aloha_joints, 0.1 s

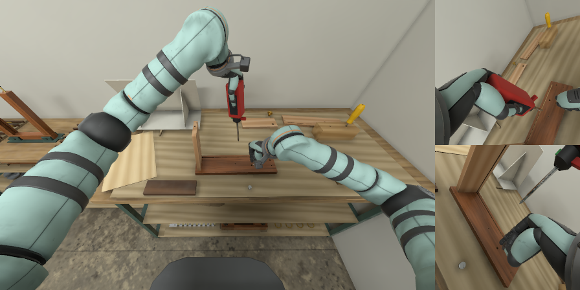R joints 48 50 -43 122 72 -97 77, 460 -132 143, -1 0 -100, 94 34 -1, 0, tips 18 37 67, 15 41 105, 5 37 62. L joints 86 21 -36 82 94 -112 78, 531 -58 348, -9 -14 -99, -90 44 2, 35, tips 16 -16 104, 18 -64 105, 3 -65 105. Torso joints 296. Base. Head 0 42. Camera 116 -1 585, 69 0 -72, 0 -100 0
[1.495, 0.369, -0.630, 1.438, 1.637, -1.954, 1.366, 0.44, 0.016, -0.016, 0.104, 0.018, -0.064, 0.105, 0.003, -0.065, 0.105, 0.830, 0.872, -0.743, 2.134, 1.259, -1.701, 1.351, 0.00, 0.018, 0.037, 0.067, 0.015, 0.041, 0.105, 0.005, 0.037, 0.062, 0.296, 0.000, 0.000, 0.000, -0.001, 0.732]

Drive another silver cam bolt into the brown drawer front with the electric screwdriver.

[1.523, 0.258, -0.669, 1.303, 1.509, -1.868, 1.260, 0.25, 0.018, -0.060, 0.082, 0.017, -0.032, 0.093, 0.003, -0.049, 0.100, 0.829, 0.873, -0.742, 2.136, 1.260, -1.701, 1.352, 0.00, 0.017, 0.038, 0.067, 0.015, 0.041, 0.105, 0.006, 0.037, 0.062, 0.296, 0.000, 0.000, 0.000, -0.001, 0.732]
